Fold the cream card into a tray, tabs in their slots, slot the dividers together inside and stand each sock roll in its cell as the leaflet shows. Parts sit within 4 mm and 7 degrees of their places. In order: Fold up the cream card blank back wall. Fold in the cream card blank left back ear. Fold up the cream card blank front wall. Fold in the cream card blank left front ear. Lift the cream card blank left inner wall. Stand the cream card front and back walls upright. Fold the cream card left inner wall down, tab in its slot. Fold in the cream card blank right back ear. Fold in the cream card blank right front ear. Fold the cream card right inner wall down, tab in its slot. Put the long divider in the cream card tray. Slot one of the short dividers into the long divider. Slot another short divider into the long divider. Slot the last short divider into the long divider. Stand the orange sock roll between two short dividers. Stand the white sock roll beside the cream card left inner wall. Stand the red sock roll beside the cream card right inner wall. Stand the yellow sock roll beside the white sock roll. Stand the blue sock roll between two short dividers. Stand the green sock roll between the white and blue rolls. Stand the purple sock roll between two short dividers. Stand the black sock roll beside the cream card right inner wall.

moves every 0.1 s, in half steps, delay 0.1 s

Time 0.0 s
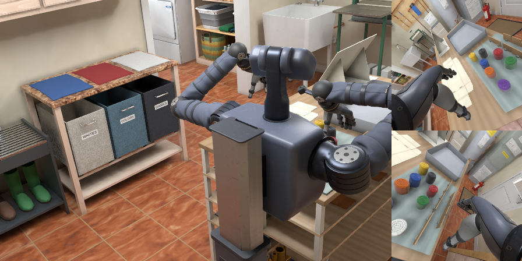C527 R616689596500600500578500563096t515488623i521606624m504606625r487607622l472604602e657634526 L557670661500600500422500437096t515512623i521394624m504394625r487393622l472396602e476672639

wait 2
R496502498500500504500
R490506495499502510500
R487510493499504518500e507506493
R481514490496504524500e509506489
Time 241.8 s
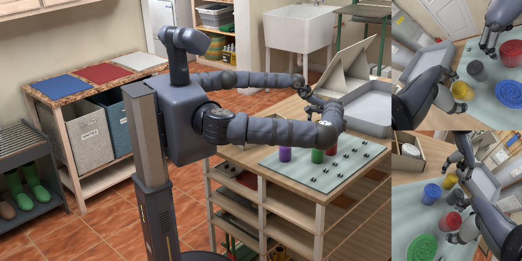C527 R629724644500600500541500591067t515506624i524588625m507588625r490540566l479539559e591666548 L628724688500600500400500509067t515494624i524412626m506412625r490460566l479461559e525669701

R500500500m500495500 Lm500505500
Rt500505500i500494500 Lt500495500i500503500m500505500
Rt500505500i500495500m500495500 Lt500495500i500504500m500505500
Ri500495500m500495500 Lt500496500m500505500
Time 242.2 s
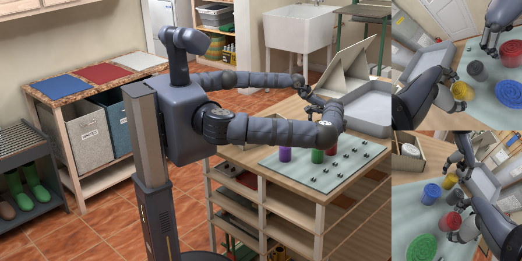C527 R629724644500600500541500591057t515511624i524583625m507584625r490540566l479539559e591666548 L628724688500600500400500509059t515490624i524415626m506417625r490460566l479461559e525669701

Rt500504500i500495500m500495500 Lt500496500i500504500m500505500
Rt500504500i500495500m500495500 Lt500496500i500505500m500505500
Rt500504500i499500500m500495500 Lt500496500m500505500
Rt500499500m500495500 Lt500501500i500505500m500499500
Rt500504500i499497500m500499500 Li500506500m500499500
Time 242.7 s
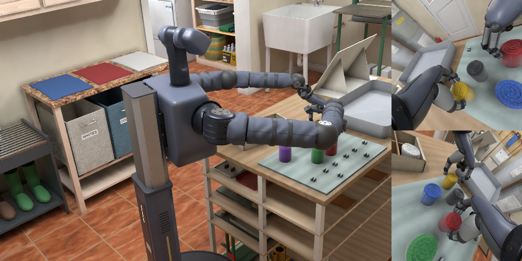C527 R629724644500600500541500591049t515514625i524578625m507578625r490540566l479539559e591666548 L628724688500600500400500509049t515485624i524421626m506422625r490460566l479461559e525669701

Rt500511499i500494500m499497499r500500497l500500498 Lt500498500i500502500m500502500
Rt501517498i500492499m499495498 Lt501490499i499502499m500505499r500500498l500500499
Rt501515498r500500497l501500497 Lt501484498i499504499m500507498r500500497l500500497
Rt501515497i499491498m500492498r500500497l501501497 Lt501484498i499506499m500507498l501500497
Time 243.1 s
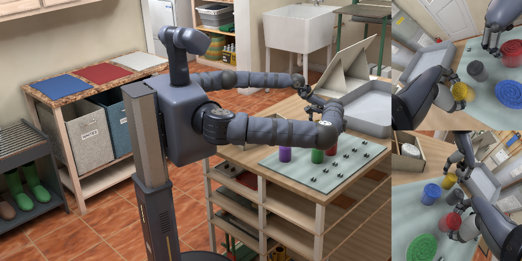C527 R629724644500600500541500591047t515516625i524577625m506577625r490540563l479539557e591666548 L628724688500600500400500509047t515485624i524423626m506423625r490460565l479461559e525669701

R500496500i499491499 L500496500t501485498i499508499m500508498r500500497
R500474500t501515498r500500497l500500498 L500474500r500500497l501499498
R500446500r500500497l500500498 L500448500l500500498
R496418500 L496422500r500500497l500500498
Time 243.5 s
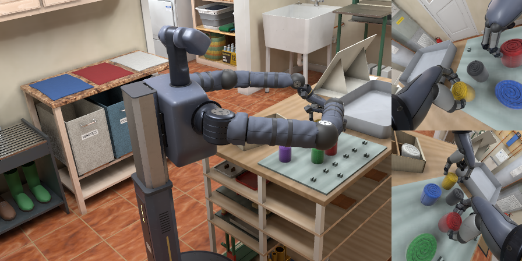C527 R629723644500600499541500591046t515516624i524577625m506577625r490540561l479540555e591665548 L628723688500600500400500509046t515484624i524423625m506423625r490460562l479460556e525668702

R488406501r500501497l500501498 L490408501r500500497l500500498
R462414501500498500500 L464416503500502500500e472452544
R432436500 L433438505500506502500t500485498r500499497l500499498e450462566
R406464500500498500500r500501499l500501499e496474476 L409470509500508502500
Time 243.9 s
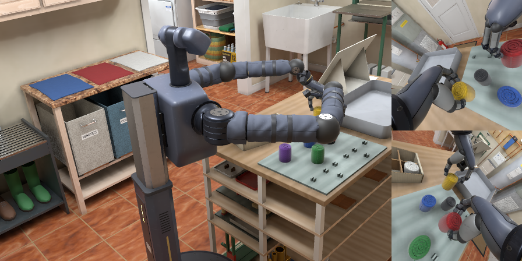C527 R625705644500600500541500591046t515515624i524577625m506576625r490541557l479540552e592658546 L625705688501600500400501510046t515484624i524423625m506423625r491460559l479460553e522660707

R393486503500496500500e497484484 L397494508500508500500
R390498501e497490486 L391510509500508500500r499499499l500499499
R390502501500496502500r499501499 L391512507498508502500
R392502501 L393512507498508502500
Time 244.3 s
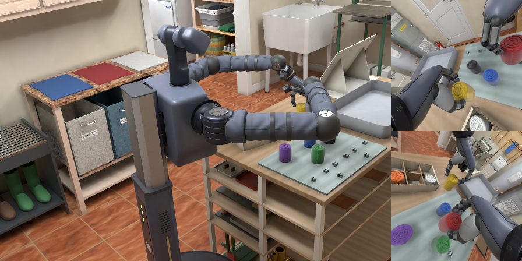C527 R604700645501600500539500592046t515515624i524577625m506576625r490542557l478541551e591654542 L605702690501600501401501515046t515484624i524423625m506423625r490459557l479459552e506657724

R391498503 L395508507500508502500r500498499
R390500501498496500500 L401510506500508502500
R392500501e506492527 L411508505498508502500
R402500502500496502500e506492531 L433508505498506502500
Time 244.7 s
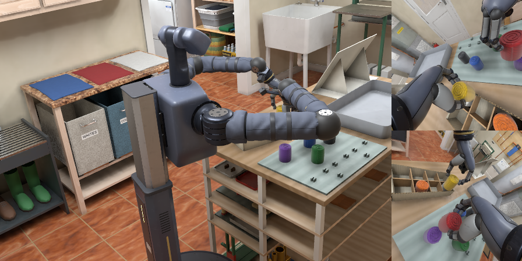C527 R581701645501600500537500593046t515515624i524577625m506576625r490542556l478542551e591654544 L583704691501600501402501520046t515484624i524423625m506423625r490457556l478458551e488659734

R416500501e503494536 L457506505500504502500
R438500499 L480504500
R460500499
R482498501500498500500
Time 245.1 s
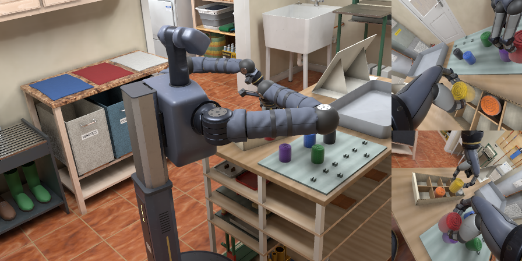C527 R562701646500600500536500593046t515515624i524577625m506576625r490542556l478542551e592653551 L572705692500600500403500523046t515484624i524423625m506423625r490457556l478458551e479660737

hold
hold
hold
L500520502
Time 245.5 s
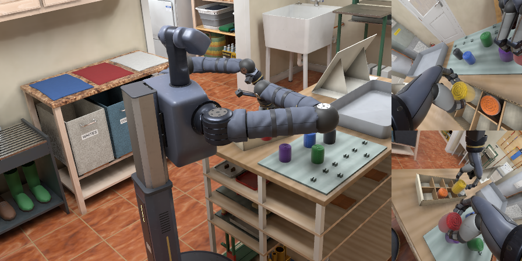C527 R560701646500600500535500594046t515515624i524577625m506576625r490542556l478542551e592653552 L572705692500600500403500523046t515484624i524423625m506423625r490457556l478458551e479660737

L500542502
L500558502
L500560500
L500558500
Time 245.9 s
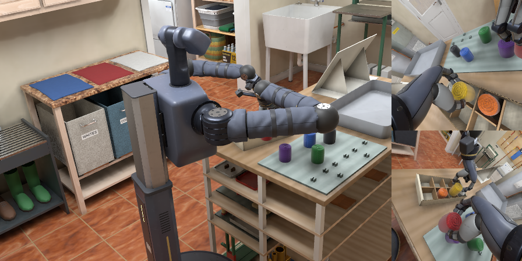C527 R560701646500600500535500594046t515515624i524577625m506576625r490542556l478542551e592653552 L573716693500600500403500523046t515484624i524423625m506423625r490457556l478458551e479665737

L500552500e500516498
L500540500
L500526500
L498514500
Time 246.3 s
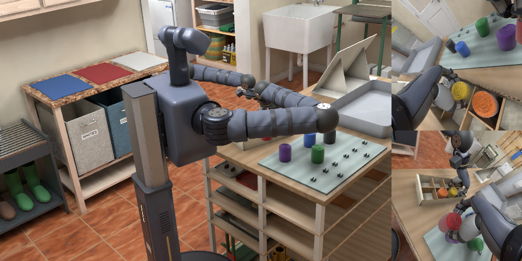C527 R560701646500600500535500594046t515515624i524577625m506576625r490542556l478542551e592653552 L573724693500600500403500524046t515484624i524423625m506423625r490457556l478458551e479667736

hold
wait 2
Lt500492499i500504499m500504499
Lt499500500i500501500m500501500
Lt500502500i500498500m500498500
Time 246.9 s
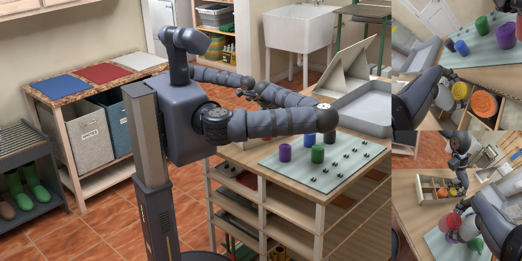C527 R560701646500600500535500594046t515515624i524577625m506576625r490542556l478542551e592653552 L572725693500600500403500523047t515485624i524423625m506423625r490457556l478458551e479668736

Lt500502500i500497500m500497500
Lt500503500i500496500m500496500
Li500497500m500497500
Lm500498500r500501502l500501501
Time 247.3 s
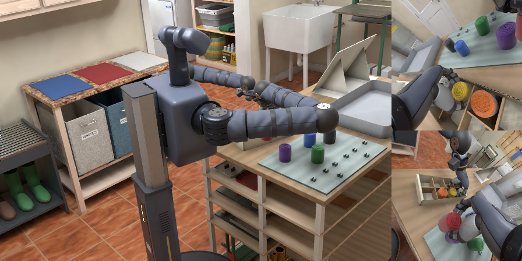C527 R560701646500600500535500594046t515515624i524577625m506576625r490542556l478542551e592653552 L572725693500600500403500523052t514487624i524420625m506420625r490457556l478458551e479668736

Lr500502503
R493500511m501494499r500501499 L500488500t501500500m500499500r500504504l501502505
R484504529 L500464500r500502506l500501504
R472508552 L503444514500504500500r500501504l500501503
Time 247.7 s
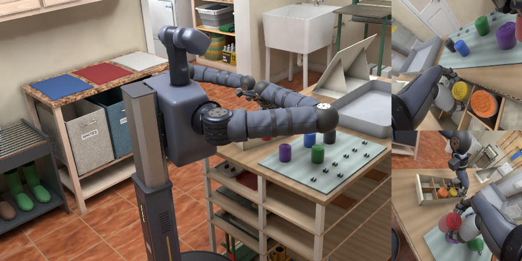C527 R560701646500600500535500594046t515515624i524577625m506576625r490542556l478542551e592653553 L572724693500600500403500523056t514489624i524418625m506418625r490459559l478460553e479668736

R462510569 L507438541500510500500r500500503l500500502
R455510581e490498601 L512448569498516500500r500500502
R453510584 L515464589498520500500r500500502l501500502
R453510580 L516474596500520500500r500500502e502492500
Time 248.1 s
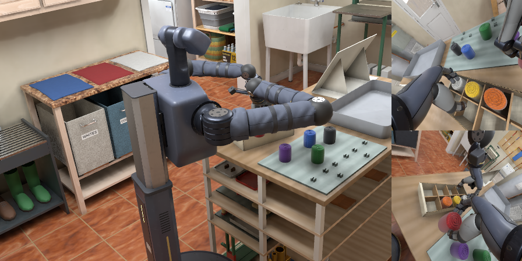C527 R553703660500600500535500594046t515515624i524577625m507577625r490543556l478542551e592653571 L574713700500600500405500530056t515489624i524418625m506418625r490460563l478461557e477663737

R458510573 L517478592500520500500r500500502l500500502e512492497
R467508558 L516482578500518500500e518498495
R476506542 L511488557500514500500e516502495
R486502525 L507492535502508500500e512500497
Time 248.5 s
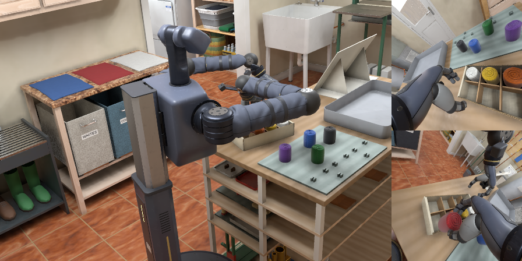C527 R544705676500600499535501594046t515515624i524577625m507577625r490543556l478542551e587654589 L578708719500600499410500543056t515489624i524418625m506418625r490460566l478461559e478662737

R495500510 L503494514e506498498
Le500500500
hold
hold
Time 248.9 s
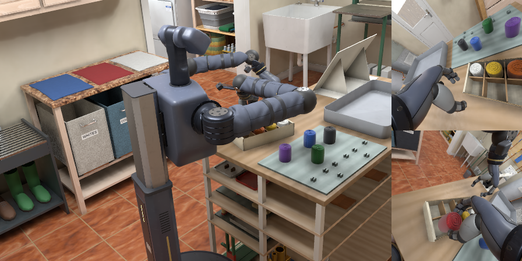C527 R543705679500600500535500594046t515515624i524577625m507577625r490543556l478542551e585654593 L579707724500600500411500546056t515489624i524418625m506418625r490460566l478461559e480662737

R500520498t502516498i498491499
R500542498
R500558496
R502562498
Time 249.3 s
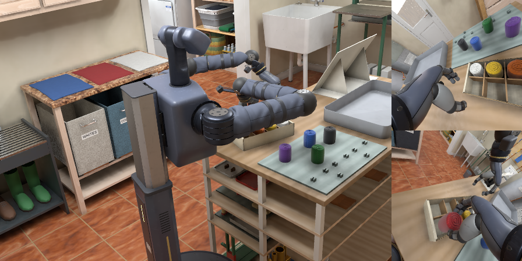C527 R543710679500600500535500594046t515516625i523577626m507577625r490543556l478542551e586657592 L578707724500600500411500546056t515489624i524418625m506418625r490460566l478461559e480662737

R502558498
R500550500
R500538500
R498526500
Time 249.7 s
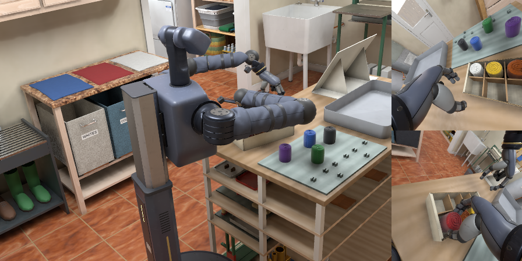C527 R543722678500600500535500594046t515516625i523577626m507577625r490543556l478542551e585665592 L579707724500600500411500546056t515489624i524418625m506418625r490460566l478461559e480662737

R498514500
hold
hold
hold
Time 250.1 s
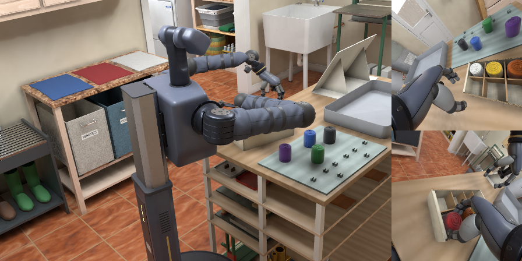C527 R543726679500600500535500594046t515516625i523577626m507577625r490543556l478542551e585668592 L578707724500600500411500546056t515489624i524418625m506418625r490460566l478461559e480662737

Rt501508499i500495499m500496499 Lt500505500i500493500m500494500
Rt499500500i500499500m500499500
Rt500499500i500502500m500502500 Li500495500
Rt500498500i500503500m500503500 Lt500502500
Rt500497500i500504500m500504500
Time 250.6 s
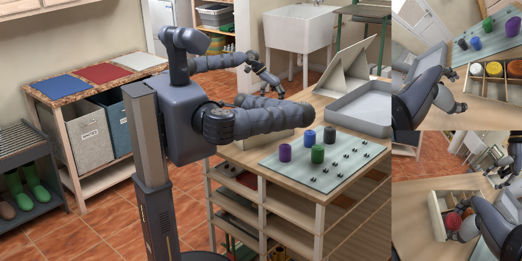C527 R543725679500600500535500594050t515514625i523579626m507578625r490543556l478542551e585667592 L578707724500600500411500546066t515494624i524412625m506412625r490460566l478461559e480662737

Rm500503500
Rt500498500r500499502l500500502
hold
R500486498e502486500 L505500490
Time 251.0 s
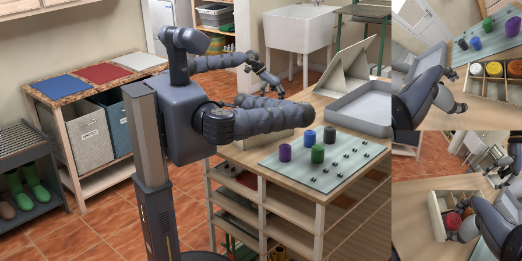C527 R543725679500600500535500594055t515512625i523582626m507581625r490542557l478542552e585667592 L578707724500600500411500546067t515494625i524412625m506412625r490460566l478461559e480662737

R500464498r500500501l500499501e504470500 L514500473
R513448491r500500502 L528500450
R536444477500502500500l500500502 L538500431
R560454459t500501500m499500500r500500502l501498503 L545500417e550494482
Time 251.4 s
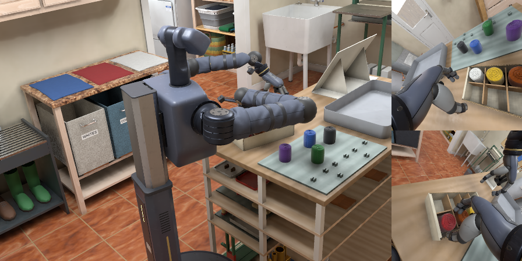C527 R545718677500600500535500594056t515511625i523582626m507582625r490542559l478541554e586663591 L582707717500600500411500546067t515494625i524412625m506412625r490460566l478461559e483663736

R577474446500502500500r500500502l501498503 L549498412e554492478
R585486441500502500500l501500503 L549498412e556494474
R585492439500504500500r500500502l500501503 L549500412e559492471
R585490441r500500502l501500502 L549500412
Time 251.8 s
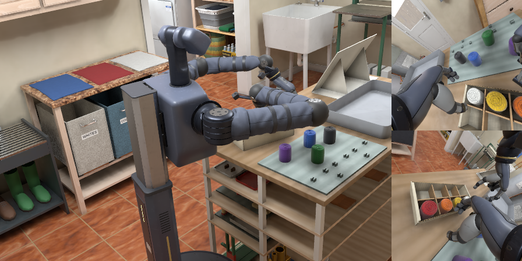C527 R561712666500600500537500593055t515512625i523582626m506582625r490542561l478540557e591658575 L593707699499600500411499546067t515494625i524412625m506412625r490460566l478461559e494662731

R585492441500502500500r500500502l500500501 L547500412
R585490441r500500502l501499501 L547498414
R585490441500504500500e497488417 L547500414
R587490441 L545500419
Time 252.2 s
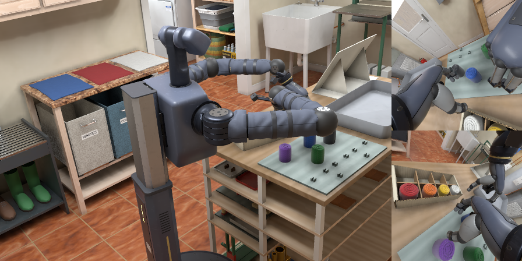C527 R579710653500600501538499592055t515512625i523582626m506582625r490542564l479539559e592657555 L603707680499600500411499546067t515494625i524412625m506412625r490460566l478461559e507661723

R587492441r500499501 L538498431
R585492441498502502500 L528500448
R583490441498504500500r500499501 L519500467
R577492446500504500500r500499501 L509500483
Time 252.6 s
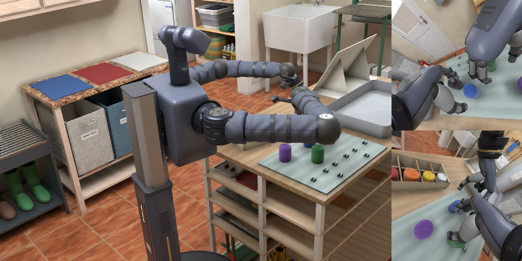C527 R599708638500600500540500591055t515512625i523582626m506582625r490541565l479539560e589655536 L610707666499600500411499546067t515494625i524412625m506412625r490460566l478461559e518660712

R564492457 L503500492
R547494468e492492475 Le500502500
R532496477
R519498488
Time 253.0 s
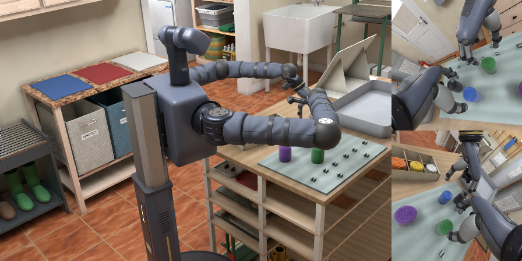C527 R609707631500600500541500591055t515512625i523582626m506582625r490540566l479539559e587655530 L611707665500600500411500546067t515494625i524412625m506412625r490460566l478461559e519660711

R508498495
hold
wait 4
L500500502
hold
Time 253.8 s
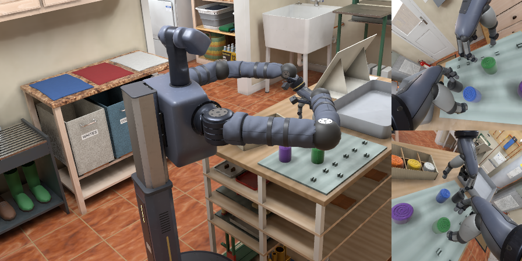C527 R611707630500600500541500591055t515512625i523582626m506582625r490540566l479539559e587655529 L611707665500600500411500546067t515494625i524412625m506412625r490460566l478461559e519660712

hold
hold
R500528500500502500500t500494500i500506500m500507500 L498528498e500506500
R500556500 L498554498500502498500
R500566500 L500564498
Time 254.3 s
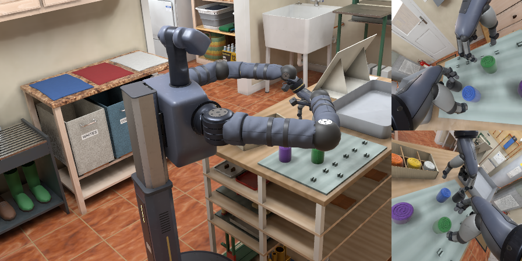C527 R611711630500600500542500591060t515509625i523585626m506585625r490540566l479539559e587655529 L611711665500600500411500546067t515494625i524412625m506412625r490460566l478461559e519661712

R500556500 L502556500
R500550500500500498500 L500550500
R498542498 L498540500
R498524500 L498524500
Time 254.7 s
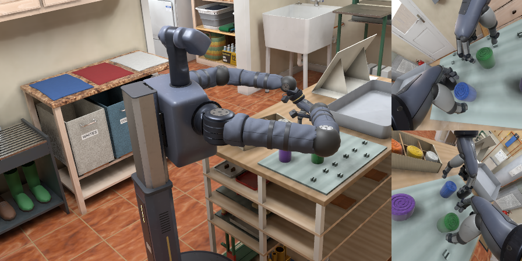C527 R611722630500600500542500591067t515506625i523588626m506588625r490540566l479539559e587661530 L611722665500600500412500547067t515494625i524412625m506412625r490460566l478461559e518667711

R500508500
L500500500
hold
Rt500503500i500497500m500496500 Lt500496500i500504500m500504500
Rt500504500i500496500m500495500 Lt500495500i500505500m500505500
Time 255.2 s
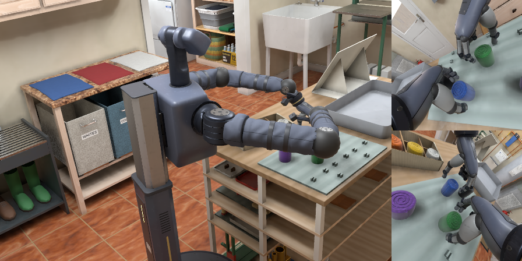C527 R611725630500600500542500591067t515506625i523588626m506588625r490540566l479539559e587662530 L611724665500600500412500547067t515494625i524412625m506412625r490460566l478461559e518669711

Rm500495500 Li500505500m500505500
Rt500504500i500496500m500495500 Lt500496500i500505500m500505500
Rt500504500i500496500m500495500 Lt500496500i500505500m500505500
Ri500496500m500495500 Lt500496500i500505500m500505500
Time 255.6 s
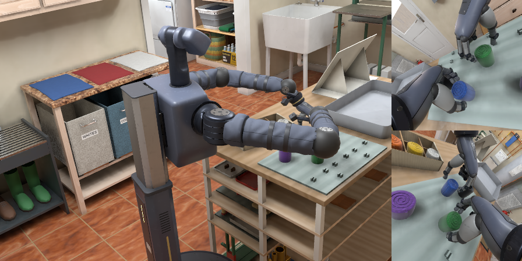C527 R611724630500600500542500591057t515510625i523583626m506582625r490540566l479539559e587662530 L611724665500600500412500547055t515489625i524419625m506419625r490460566l478461559e518669711

Rt500504500i500495500m500495500 Lt500496500i500505500m500505500
Rt500504500i500495500m500495500 Lt500496500i500505500m500505500
Rt500504500i500495500m500495500 Lt500501500i500501500m500500501
Rt499500500i500499500m500499500 Lt500494500i499502500m500501500r500500499l501500500
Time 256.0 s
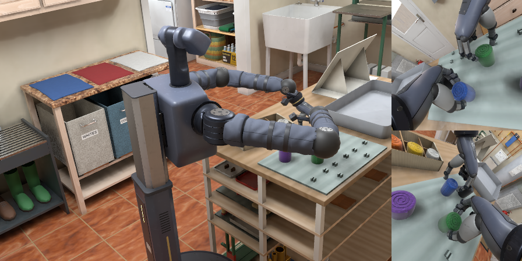C527 R611724630500600500542500591049t515513625i523578626m506577626r490540566l479539559e587662530 L611724665500600500412500547049t515487625i524423626m506423625r490460566l478461559e518669711

Rt500506499i500498499m500498499r500500499l500500499 Lt501488498i499504499m500504498r500500497l501500498
Rt501512498i500495499m500495498r500500497l500500498 Lt501484498i499507499m500506498
R500496500t501516498i500493499m500493498l501500497 L500496500t501486498m500506498r500500497l501500497
R500474500t501514498r500500497 L500476500t501486498i499509499m500508499r500500497
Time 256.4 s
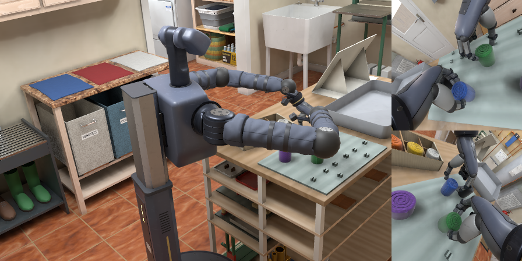C527 R611724630500600500542500591047t515515624i524577625m506576625r490540564l479539558e587662530 L611724665500600500412500547047t515485624i524423625m506423625r490460563l479460557e518669711

R498448502t501515498i499492499m500492498r500500497l501501497e500472496 L500450500r500500497l500500498
R496422502 L498426500r500500497l500500498
R494406503r500500497l500500498 L494412503t500485498r500500497l500500498e497448510
R477406516r500501497l500500498 L476416520500498500500
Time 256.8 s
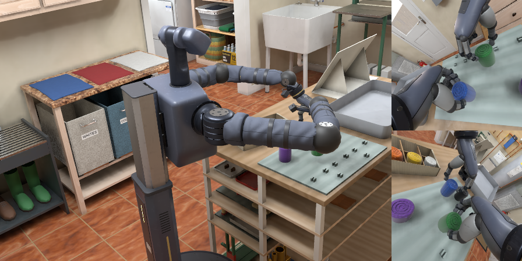C527 R611712630500600500542500591046t515515624i524576625m506576625r490540561l479540555e587658529 L611713665501600500412500547046t515485624i523423625m506424625r490460560l479460555e518665712

R453418532 L457434539500496500500i500508499m500507498r500499498l500499498
R432442549498498500500r500501498l500501498 L439466559500494502500
R419460560498496500500e514472553 L428492570500494502500
R415470563500496502500e513470559 L426506572498494500500t501485498r499499499l500499498
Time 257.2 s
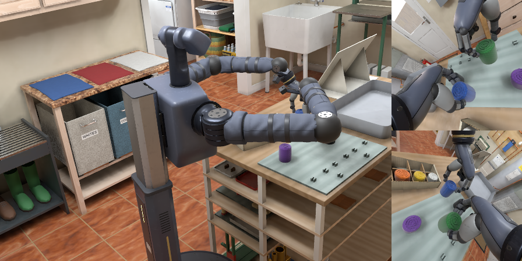C527 R600697638501600500541500591046t515515624i524576625m506576625r490541558l479540553e588651534 L601702674500600500410500544046t515485624i524424625m507424625r491460558l479459552e511657720

R417472561r500501499l500501499 L426508570498494500500
R415472559500496500500 L424508570500494502500
R415470559 L424508570500496502500r500499499
R415470561500496500500i499492499r499501499l500501499 L424506570500496502500e413498535
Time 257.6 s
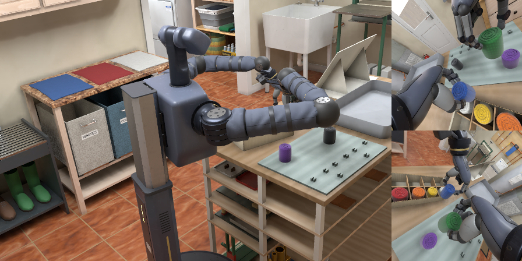C527 R582691651500600500539500592046t515515624i524576625m506576625r490542557l478541552e591645548 L585703689501600500408501540046t515485624i524424625m507424625r490459557l478459551e493658732

R415472561 L426506570500494500500
R415472561500496500500e491470586 L435506563500494500500r500498499
R417472559e485466585 L444506552500496502500
R426474552 L459504537
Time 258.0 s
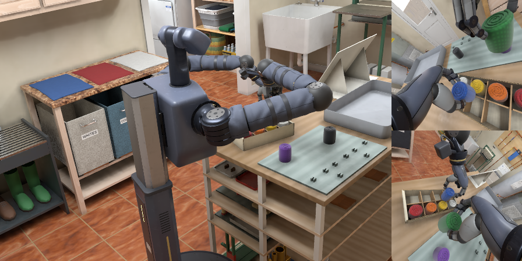C527 R565685664501600500537500593046t515515624i524576625m506576625r490542556l478542551e591640566 L570705704501600500407501536046t515485624i524424625m507424625r490457556l478459551e474659738

R438478543502498500500 L472502526500498502500
R457484531 L487500511
R474490518500498502500
R487496507
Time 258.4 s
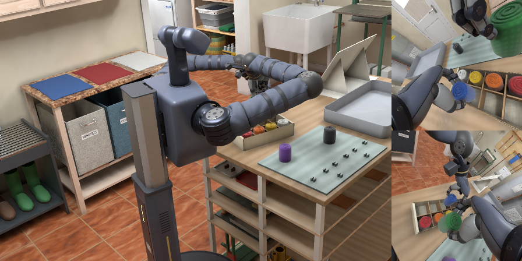C527 R553681673501600500536500593046t515515624i524576625m506576625r490542556l478542551e587635580 L565705708500600499406500535046t515485624i524424625m507424625r490457556l478459551e467659740

hold
hold
hold
L500520502
L500544504502498498500
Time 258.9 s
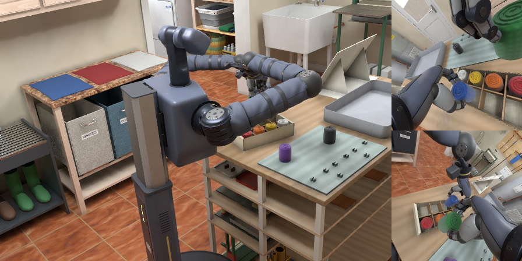C527 R552681674500600500535500594046t515515624i524576625m506576625r490542556l478542551e586635582 L566705708500600500406500535046t515485624i524424625m507424625r490457556l478459551e467659740

L500560502
L500562500t502485498i499508499
L500558500
L498550498
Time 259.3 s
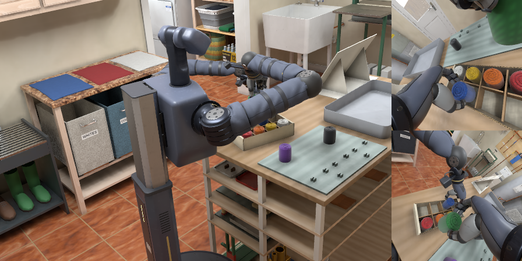C527 R552681674500600500535500594046t515515624i524576625m506576625r490542556l478542551e586635582 L566716709500600501406500534046t515485624i524424625m507424625r490457556l478459551e467663739

L500538500
L500526500e500502500
L500512500
hold
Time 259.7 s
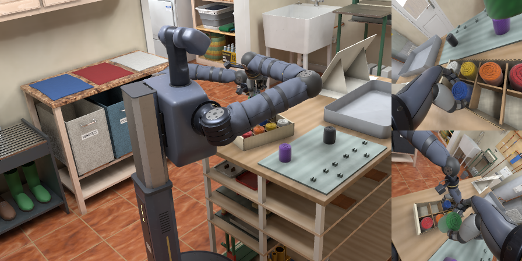C527 R552681674500600500535500594046t515515624i524576625m506576625r490542556l478542551e586635582 L566725709501600500406500535046t516485624i524424625m507424625r490457556l478459551e467666739

hold
hold
L500500500t501489498i499506499m500505498
Lt500496500i500502500m500502500
Lt500501500i500499500m500499500
